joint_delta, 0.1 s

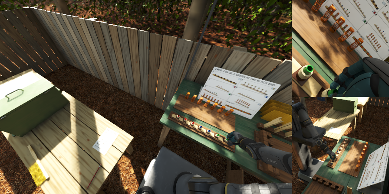R joints 59 29 28 125 103 10 -138, 446 -167 63, 3 0 -100, 100 0 3, 4, tips 13 29 104, 20 46 105, 5 45 105. Torso joints 578. Base. Camera 5 198 725, 54 33 -77, 52 -86 0

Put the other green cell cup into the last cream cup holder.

R489504489499525505475496t500505499i499498499m500497499 B500500500
